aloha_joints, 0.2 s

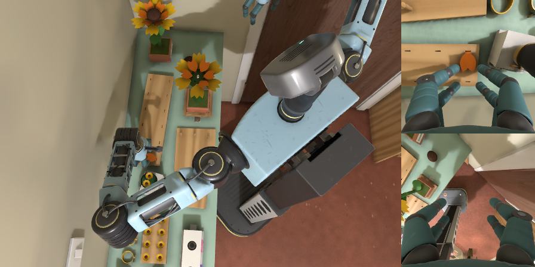R joints 127 64 -108 119 -69 96 -36, 397 -245 353, 1 0 -100, -1 -100 0, 74, tips 19 -45 131, 19 45 131, -19 45 131, -19 -45 131. L joints 87 87 -120 123 75 -64 -7, 322 344 69, -5 -4 -100, -70 72 0, 30, tips 19 23 131, 19 -23 131, -19 -23 131, -19 23 131. Torso joints 762. Base. Camera -39 364 1284, 23 -19 -95, -63 -78 0
[1.524, 1.510, -2.090, 2.144, 1.305, -1.112, -0.114, 0.27, 0.019, 0.023, 0.131, 0.019, -0.023, 0.131, -0.019, -0.023, 0.131, -0.019, 0.023, 0.131, 2.214, 1.117, -1.879, 2.068, -1.211, 1.676, -0.629, 0.67, 0.019, -0.045, 0.131, 0.019, 0.045, 0.131, -0.019, 0.045, 0.131, -0.019, -0.045, 0.131, 0.762, 0.000, 0.000, 0.000]

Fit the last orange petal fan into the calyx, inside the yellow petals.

[1.511, 1.494, -2.099, 2.130, 1.297, -1.092, -0.108, 0.30, 0.019, 0.026, 0.131, 0.019, -0.026, 0.131, -0.019, -0.026, 0.131, -0.019, 0.026, 0.131, 2.214, 1.117, -1.879, 2.068, -1.211, 1.675, -0.629, 0.67, 0.019, -0.046, 0.131, 0.019, 0.046, 0.131, -0.019, 0.046, 0.131, -0.019, -0.046, 0.131, 0.762, 0.000, 0.000, 0.000]
